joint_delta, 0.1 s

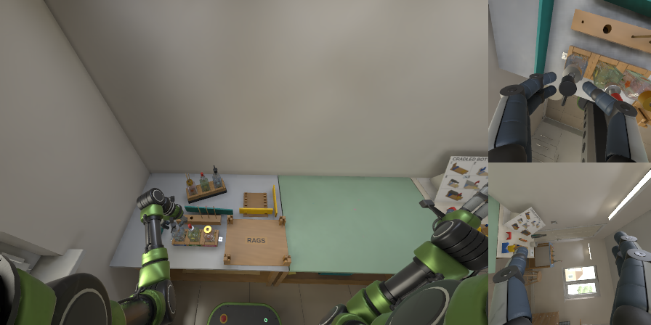R joints 53 0 141 1 -88 0, 393 -624 590, 61 -79 4, -2 3 100, 126, tips 0 -75 146, 12 74 147, -12 74 147. L joints 21 5 91 28 -101 83, 472 348 184, -4 21 -98, 18 -96 -21, 39, tips 0 29 146, 12 -28 147, -12 -28 147. Torso joints 807. Base. Camera 111 2 1051, 66 2 -75, 3 -100 0

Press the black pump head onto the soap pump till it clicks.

Ri500500500m500500500 L500500499500500500491t500494500i500505500m500504500 B500500500
